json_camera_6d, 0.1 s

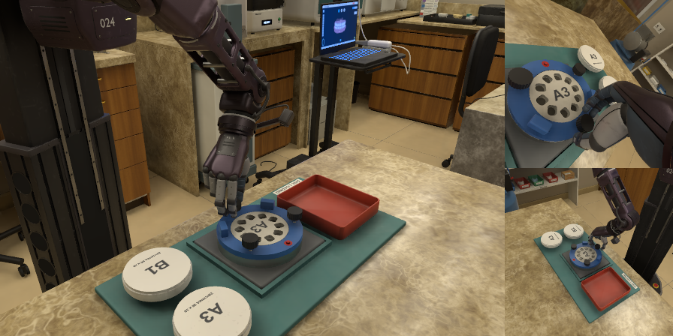R -30 61 680, 1 89 46, -32 44 -84, 32, tips 12 17 104, 20 62 105, 5 62 105, -8 34 55, -18 33 50. Base. Camera 427, 0 -89 -45
{"arm": {"position": [-0.030, 0.061, 0.680], "rotation": [0.946, 0.142, -0.290, -0.323, 0.440, -0.838], "gripper": 0.032, "thumb": [0.012, 0.017, 0.104], "index": [0.020, 0.062, 0.105], "middle": [0.005, 0.062, 0.105], "ring": [-0.008, 0.034, 0.055], "little": [-0.018, 0.033, 0.050]}, "base": [0.000, 0.000, 0.000]}

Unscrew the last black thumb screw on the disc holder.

{"arm": {"position": [-0.030, 0.060, 0.680], "rotation": [0.943, 0.146, -0.299, -0.333, 0.437, -0.836], "gripper": 0.032, "thumb": [0.012, 0.017, 0.104], "index": [0.020, 0.063, 0.105], "middle": [0.005, 0.062, 0.105], "ring": [-0.008, 0.033, 0.055], "little": [-0.018, 0.033, 0.050]}, "base": [0.000, 0.000, 0.000]}
